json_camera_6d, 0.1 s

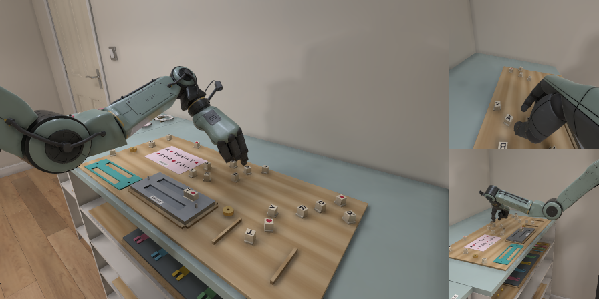R 38 22 677, 35 78 52, 50 31 -81, 14, tips 19 33 148, 21 79 150, 8 53 89, -13 49 80. Base. Camera 1220, -1 -92 -40
{"arm": {"position": [0.038, 0.022, 0.677], "rotation": [0.789, -0.547, 0.278, 0.502, 0.314, -0.806], "gripper": 0.014, "thumb": [0.019, 0.033, 0.148], "index": [0.021, 0.079, 0.150], "middle": [0.008, 0.053, 0.089], "ring": [-0.013, 0.049, 0.080]}, "base": [0.000, 0.000, 0.000]}

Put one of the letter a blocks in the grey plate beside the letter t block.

{"arm": {"position": [0.048, 0.026, 0.689], "rotation": [0.836, -0.528, 0.151, 0.372, 0.344, -0.862], "gripper": 0.014, "thumb": [0.020, 0.033, 0.148], "index": [0.021, 0.078, 0.150], "middle": [0.008, 0.053, 0.089], "ring": [-0.013, 0.048, 0.079]}, "base": [0.000, 0.000, 0.000]}
